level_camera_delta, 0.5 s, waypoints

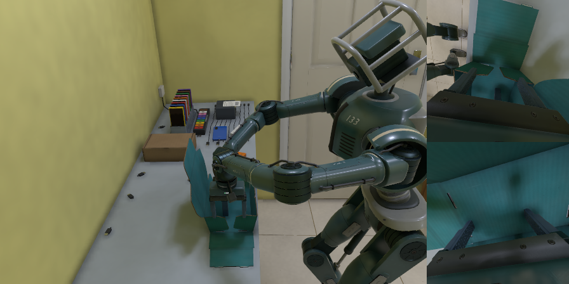R -13 860 1092, -1 100 0, -6 0 -100, 109. L -4 785 939, 1 100 1, -100 1 7, 89. Base. Camera 874, -3 48 88, 100 7 0

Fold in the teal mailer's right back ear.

R501515501500500499501 L497515499500500501485 B500500500
